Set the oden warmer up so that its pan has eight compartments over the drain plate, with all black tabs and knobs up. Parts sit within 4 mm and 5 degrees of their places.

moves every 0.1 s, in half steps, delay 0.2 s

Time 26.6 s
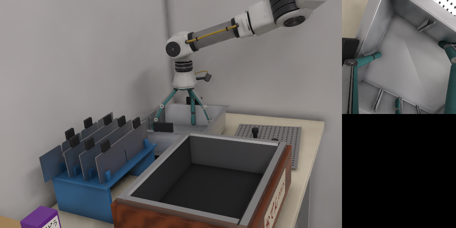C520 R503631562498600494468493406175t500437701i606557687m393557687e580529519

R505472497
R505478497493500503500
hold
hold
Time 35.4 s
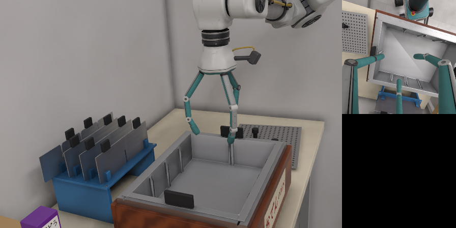C520 R522591458500600500434500425094t500446700i546527699m454527699e587531520

R526498547500530500500t500492500i508504500m492504500
R545498583500552500500t500487500i512506500m488507500
R558498609500568500500t500485500i514508500m486508500
R569498629500580500500t500484500i514508500m486508500
R570496636500584500500t500485500i513508500m487507500
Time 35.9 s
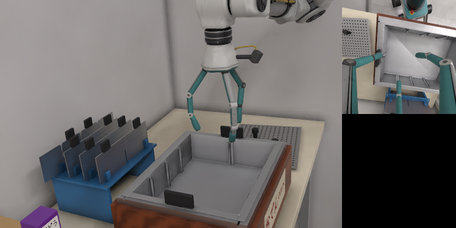C520 R526591467500600500422500438118t500435700i557532700m443533700e597524528

R564496625500578500500m492505500
R553496604500568500500
R548498589500560500500e486252522
R549510594500564500500e479278503
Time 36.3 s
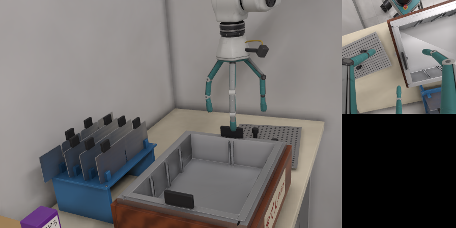C520 R537591489500600500402500479152t500417700i572541700m429541700e610492540

R556530611500572500500
R563556620500576500500
R561582616502572500500
R555602605502564500500
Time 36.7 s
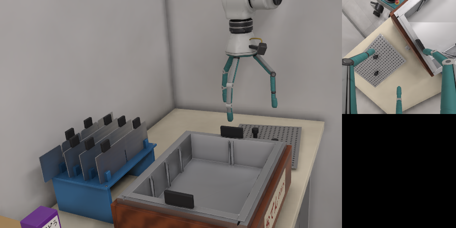C520 R545594504500600500401500515153t500417700i572542700m428541700e607463540

R549614592502556500500
R539608568500544500500
R527592543500528502500
R517564521
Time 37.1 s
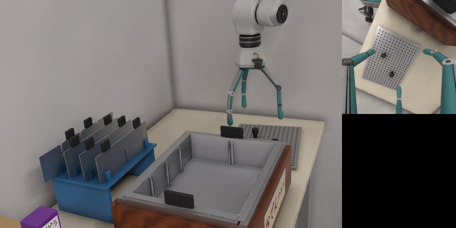C520 R553611522501600500413501549153t500417700i572542700m428541700e609469541

R509534508502506500500
hold
hold
hold
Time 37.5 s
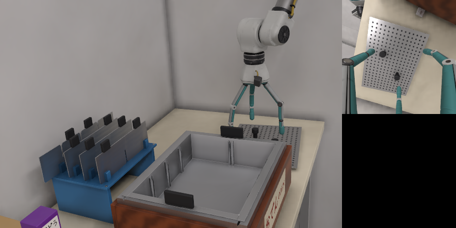C520 R555621526500600499418500557153t500417700i572542700m428541700e610476541

hold
R498512498
R496528497
R496542499
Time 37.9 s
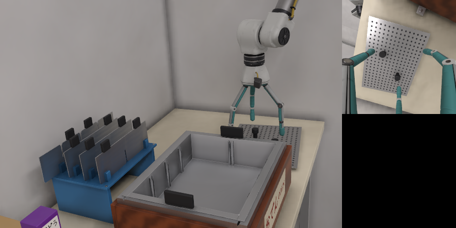C520 R555622526500600500418500557153t500417700i572542700m428541700e610477541

R498548498
R500548500502502502500
R500544498
R502530498
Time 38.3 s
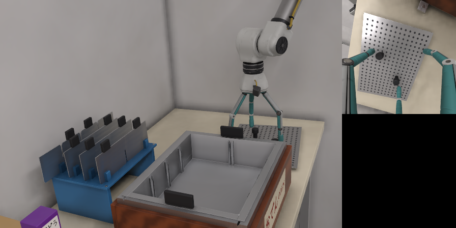C520 R554629526500600500418500557153t500417700i572542700m428541700e612486541

R503516496500500500500
hold
hold
hold
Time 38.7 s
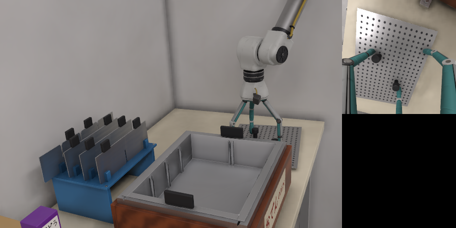C520 R554633526500600500418500557153t500417700i572542700m428541700e612490540

hold
Rt500516502m514492502
Rt500519503m516490503
Rt500517502m515491502
Rt500521502m518487502
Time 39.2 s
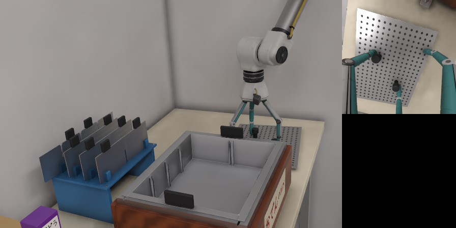C520 R554633526500600500418500557143t500426701i572542700m435539701e612490540

Rt500522501m517485502
Rt500519501m516483502
Rm515481502
Rt500516501m515480502
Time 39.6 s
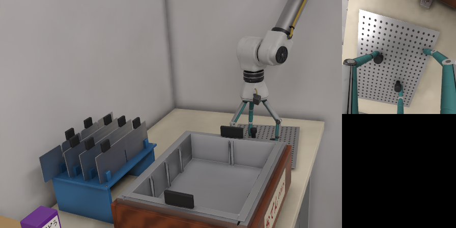C520 R554633526500600500418500557139t500431701i572542700m437544701e612490540

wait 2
R502484498
R502466498
R502436498
R503408496
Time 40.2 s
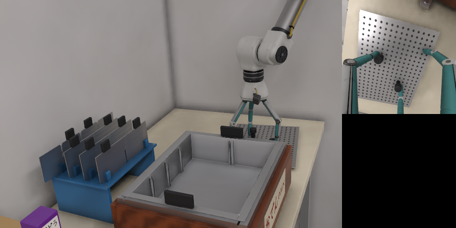C520 R554632526500600500418500557140t500431701i572542700m437544701e612488541

R501380496
R499364492
R493358481
R488360465
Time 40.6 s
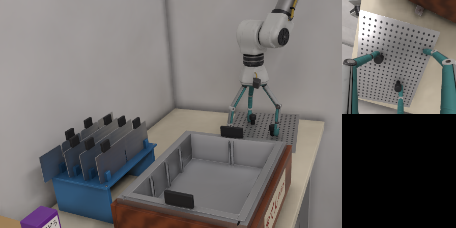C520 R554616526499600500418499557140t500431701i572542700m437544701e609470541

R475374443500502498500
R462390423
R450416400500504498500
R444442389
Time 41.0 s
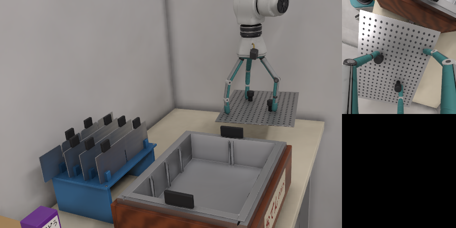C520 R550596519499600500419499558140t500431701i572542700m437544700e608453538

R441466384500504500500
R440482386500504500500
R442490391500506500500
R443492395500506500500e500742486
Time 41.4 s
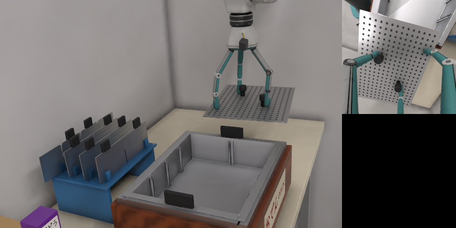C520 R541589501500600500419500559140t500431701i572542700m437544700e608468540

R441492393500506500500e476736461
R437494384502504500500e445712440
R432494375502504500500
R431494371502504500500
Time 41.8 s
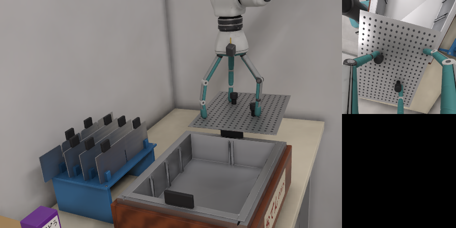C520 R531589484500600499422500562140t500431701i572542700m437544700e606507536

R431494369502504500500
R431494369500504500500e386582418
R431494371500504500500e378540430
R432494373500504500500e377514436
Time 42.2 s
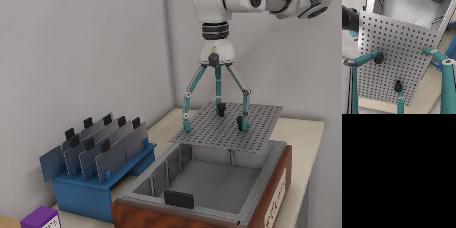C520 R520589463500600500423500564140t500431701i572542700m437544700e589530521

R437500382500504500500e388502440
R450512402500504500500e416506445
R465518429e447510454
R481516458500502500500e474508473
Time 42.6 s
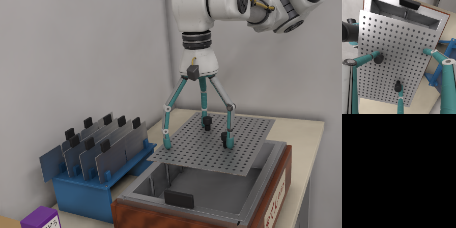C520 R509590444500600500424500566140t500431701i572542700m437544701e571533511

hold
hold
hold
hold
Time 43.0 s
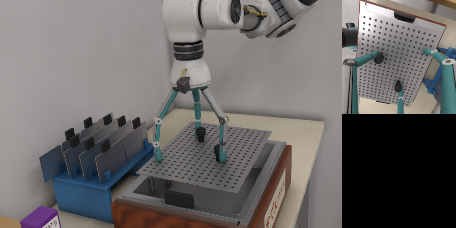C520 R507592440500600500425500566140t500431701i572542700m437544700e567534507

R500514500501500496500
R498534502501502492500
R498548500
R498552498
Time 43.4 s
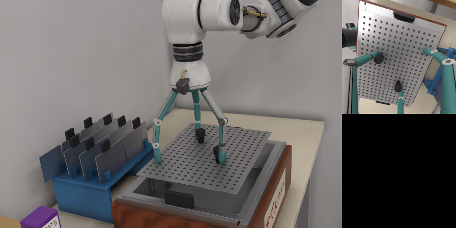C520 R507595440502600500425501566140t500431701i572542700m437544700e567535506

R500550498
R502546498
R504546499
R502550498
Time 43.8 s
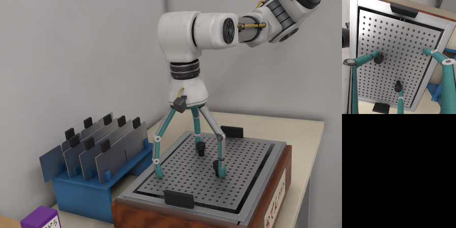C520 R506604440504600500426503567140t500431701i572542700m437544700e568537505

R502556498
R502562498
R502556498
R503546496
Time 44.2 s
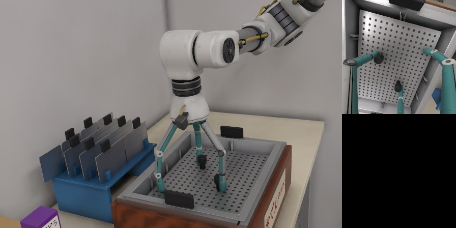C520 R506613440503600500426503567140t500431701i572542700m437544700e570540503

R502528498
hold
hold
hold
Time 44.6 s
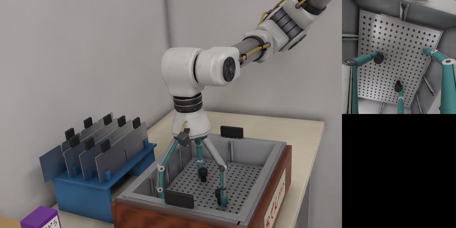C520 R506619440503600500426502567140t500431701i572542700m437544700e571542502

Rt500494501m495503501
Rt500493501m493504500
Rt500493501m491505499
R502500498t500491500m490506498
Rt500490499
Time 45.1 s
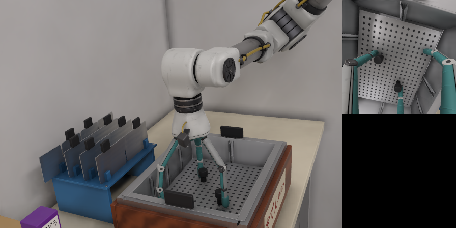C520 R506619440503600500426502567150t500424703i572542700m430547701e571542502

Rt500490499m494504499
Rt500490498m494503499
Rt500491498m494503499
Rt500492498m494503499
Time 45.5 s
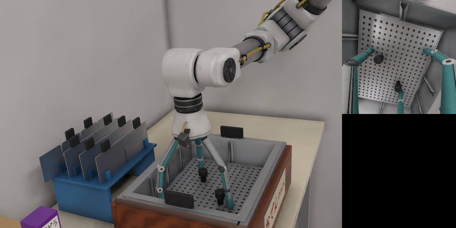C520 R506619440503600500426502567167t500410701i572542700m420553699e571542502

Rt500495499
Rm498501499
hold
hold
R502478498t500507500i495497500m507489502
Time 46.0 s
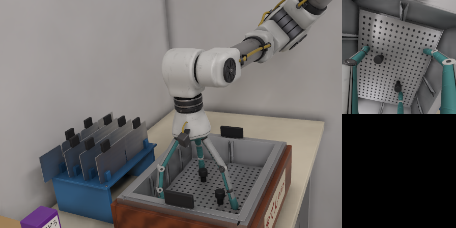C520 R506619440503600500426502567175t500402699i572542700m414557697e571542502

R500452498t500513500i490494500m512486502
R496414499502498500500t500512500i490494500m511489501e481470519
R489388504502494502500t500511500i490494500m510493500
R477374514502486502500t500512500i490494500m511494500
R466376523500478502500t500512500i490494500m511494500
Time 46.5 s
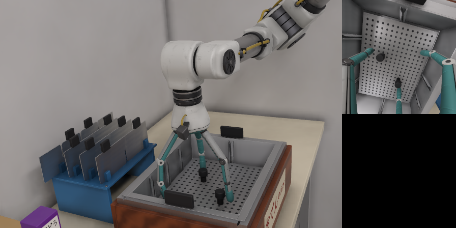C520 R506611440503600500425502567147t500416700i562536699m427542699e569539504

R461392526500478502500t500511500i490494500m511494500
R466416523500480502500t500512500i489494500m511493500
R477446514500486502500t500512500i489494500m511493500
Rt500512500i490494500m511494500
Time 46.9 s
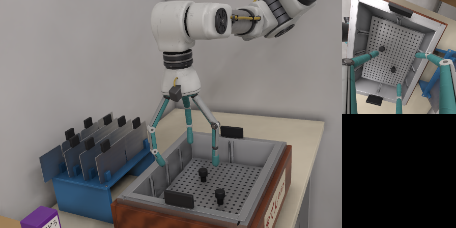C520 R500593444501600500419501558115t500432700i549528699m442534699e564531507

Rt500512500i490494500m511494500
Rt500512500i490494500m511494500
Rt500512500i490494500m511494500
Rt500512500i490494500m510494500
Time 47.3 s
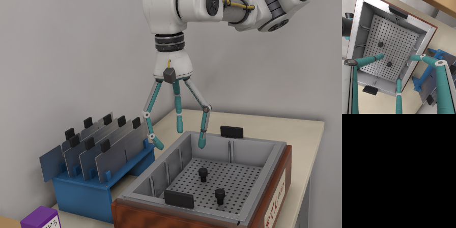C520 R498588445500600500416500554082t500449700i535520699m456526699e563530507

Rt500512500i490494500m510494500
Rt500512500i490495500m510494500
Rt500512500i496498500m510494500
Rt500513500i497498500m510494500
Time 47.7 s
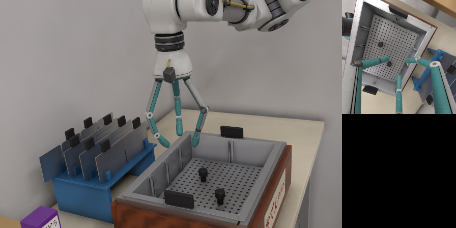C520 R498588445500600500416500554051t500465700i522513700m469518699e563530507

Rt500506500i498499500m509495500
R494484501t500506500i497498500m504498500
R480464509502500502500m504498500e486474508
R449456528501498504500t500507498i492495498m507496498e471450513
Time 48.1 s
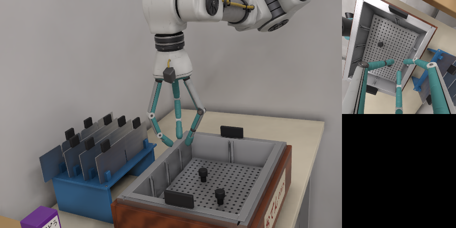C520 R498588445500600500416500554029t500479700i517510699m482511699e563530507

R408464549503496507500t500501500i499500500m501499500e462446508
R377476568503494507500i502501501m499500501e454450496
R359482577505492507500i504502501
R352484582505492509500t500499500
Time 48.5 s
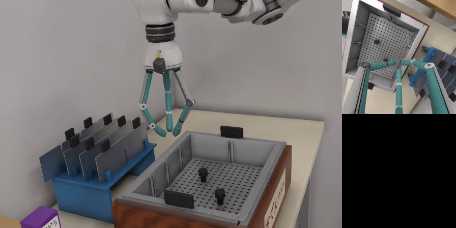C520 R488583450498600501415498553019t500483699i513508699m485508699e557522508

R350486584507492509500
R350486584506492511500
R350486584506492511500
R352490582506492511500
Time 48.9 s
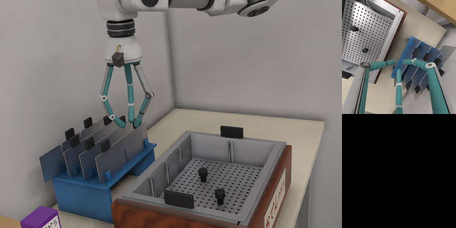C520 R464581464495600503413494550023t500482700i516509700m484509700e548517502

R356498581506492511500
R381524567
R419562545505496507500
R457586525
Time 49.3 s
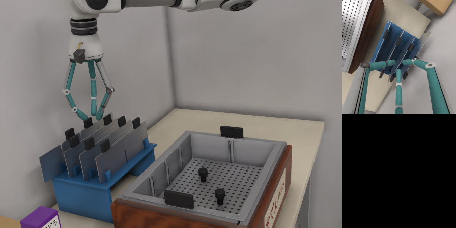C520 R439580477490599505412489546024t500482700i516509700m484509700e536511489

R484588509503498505500
R497566504
R502538500
hold
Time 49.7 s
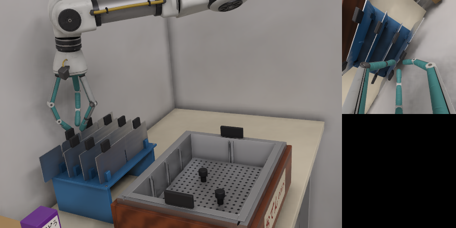C520 R431593482488599506411487544024t500482700i516509700m484509700e532513480

R505504497
hold
hold
hold
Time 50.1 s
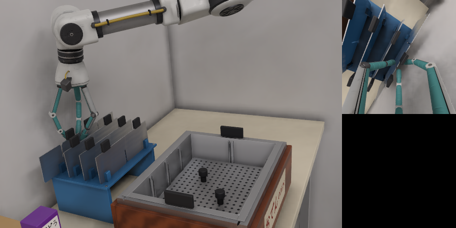C520 R430597482487599506411486544024t500482700i516509700m484509700e532514479

hold
hold
R505494497
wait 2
R505496497
hold
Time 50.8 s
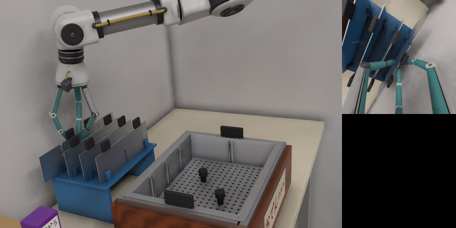C520 R431597482487599507411486544024t500482700i516509700m484509700e532514479

hold
R505498495t500505500i495498500m505497500
R507498495
R507500493t500505500i496497500m505497500
R507500493498498500500t500505500i496497500m505497500
Rt500505500i496497500m505497500
Rt500505500i495498500m505497500
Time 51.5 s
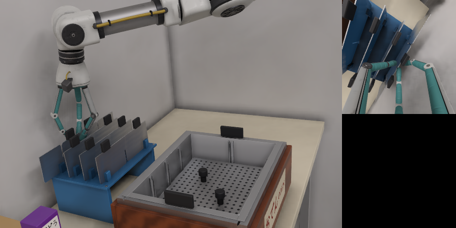C520 R431597481487599506411486544012t500488700i511506700m490506700e533514480

R505496497500500500500t500505500i495498500m505497500
Rt500500499i495497500m501500500
Rt500506497i493495497m508495496
Rt500519492i479487488m523486488
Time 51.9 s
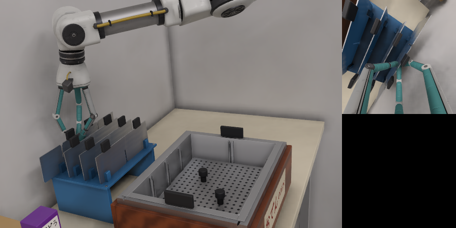C520 R431597481488599506411486543002t500492700i506505700m494504701e533514480

Rt500530486i466479478m536479478
Rt500532484i463477475m539477474
Ri463478476m538477475
R504492499
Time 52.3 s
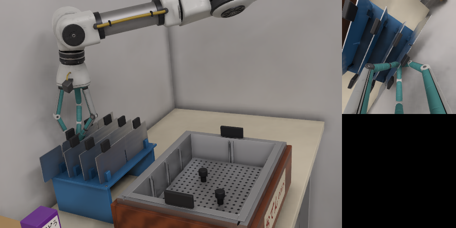C520 R431597481488599506411486544000t500494698i503503699m496503699e533514480

R504474499
R504450499
R503412496
R507382495
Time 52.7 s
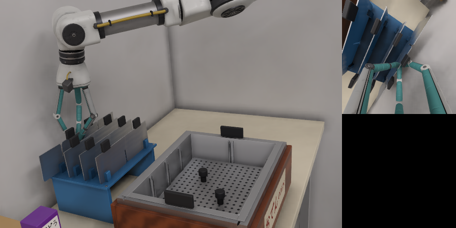C520 R431596481488599506411486544000t500495698i503503699m496503699e533514481

R529366485e511464553
R560372470500500498500e529476570
R597406454498500498500e551500584
R628444439497500495500e565522582
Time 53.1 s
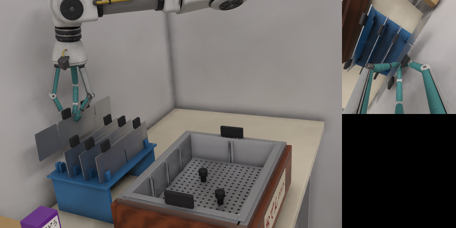C520 R433578480487599506411486544000t500495698i503504699m496503699e535509489

R646476430e574534578
R655490425497500493500e574536567
R657496421497500493500e573532561
R660500420495500493500
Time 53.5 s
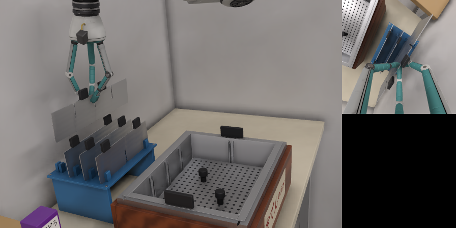C520 R452569471488599505411487544000t500495698i503503699m496503699e547513503

R657506421
R657514421495500493500
R657522421
R655528423495500493500e551506535
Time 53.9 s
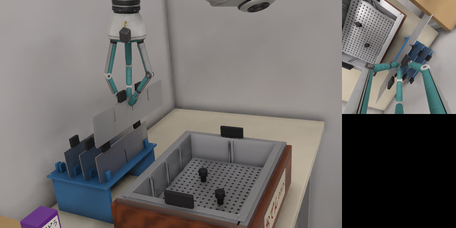C520 R477570459490599503411490544000t500495698i503503699m496503699e557518511

R651536424e547500534
R640542431497500493500
R609556446
R571562463497500495500
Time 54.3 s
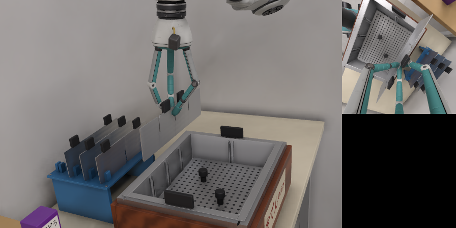C520 R501575447492600501410493544000t500495698i503503699m496503699e565520515

R538548480
R516526491
hold
hold
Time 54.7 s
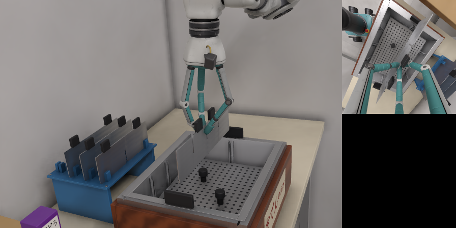C520 R513584441495600500410495544000t500495698i503503699m496503699e569524515

hold
hold
hold
hold
R500498498
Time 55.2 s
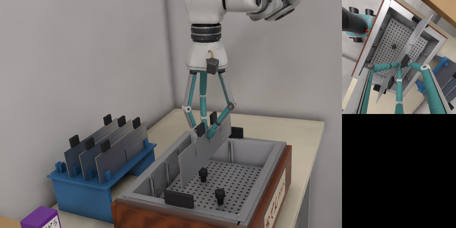C520 R513585441495600500410495544000t500495698i503503699m496503699e569524516

hold
R500498498
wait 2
R503508496503500505500
R503518496507502507500
R505522497
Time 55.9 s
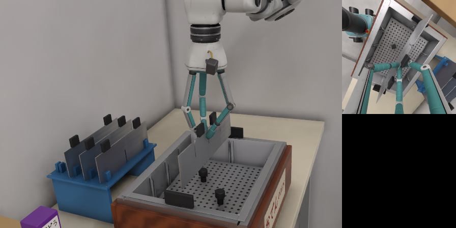C520 R513585442494600500410495544000t500495698i503504699m496503699e569524515

R503520496503502505500
R504518501
R506516503
R507514505
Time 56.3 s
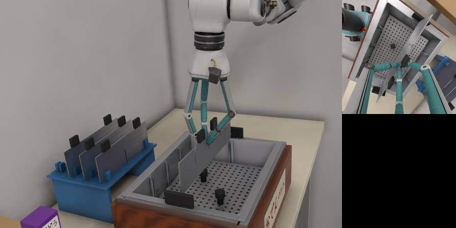C520 R513589442492600502411491545000t500495698i503503699m496503699e570526515

R505514505
R502516500
R500518498502500500500
R499524492506500499500
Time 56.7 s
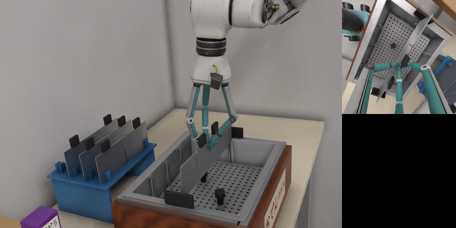C520 R513592442491600502411491545000t500495698i503504699m497503699e571527515

R500526490509498497500
R500520490509498497500
hold
hold
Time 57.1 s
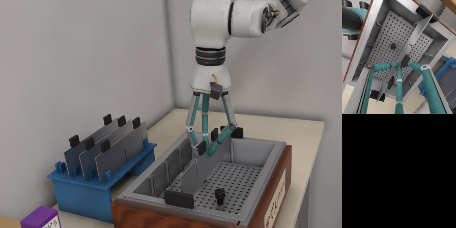C520 R513596442492600506411491544000t500495698i503504699m496503699e570530512

hold
hold
R500514498
R500530498
